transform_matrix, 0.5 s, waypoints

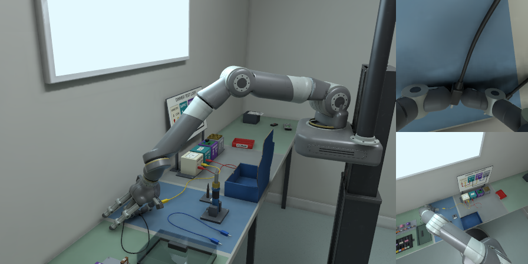R 718 341 805, 38 -12 -92, 49 87 9, 9, tips 0 -24 156, 30 124 157, 0 8 159, -30 124 157. Base. Camera 135 1336 1506, 31 -90 -30, -94 -33 2
matrix: -0.784 0.491 0.380 0.718 0.483 0.867 -0.123 0.341 -0.389 0.087 -0.917 0.805; gripper: 0.009; thumb: 0.000 -0.024 0.156; index: 0.030 0.124 0.157; middle: 0.000 0.008 0.159; ring: -0.030 0.124 0.157
base: 0.000 0.000 0.000

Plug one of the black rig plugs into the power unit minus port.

matrix: -0.783 0.492 0.381 0.718 0.487 0.866 -0.118 0.341 -0.388 0.093 -0.917 0.824; gripper: 0.000; thumb: 0.000 0.001 0.144; index: 0.030 0.110 0.168; middle: 0.000 -0.025 0.133; ring: -0.030 0.109 0.168
